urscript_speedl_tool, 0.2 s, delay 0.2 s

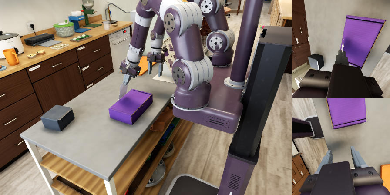R 30 512 1085, -9 98 -15, -87 0 50, 60. L -133 489 937, -35 92 20, 80 40 -45, 0. Base. Camera 673, -2 53 85, 100 5 0

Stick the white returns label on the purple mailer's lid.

speedl(in_tool([0.000, 0.000, 0.000, 0.00, 0.00, 0.00]), a=5) # right
rq_move(92) # right
speedl(in_tool([0.000, 0.000, 0.000, 0.00, 0.00, 0.00]), a=5) # left
rq_move(254) # left
set_base([0.000, 0.000, 0.00])
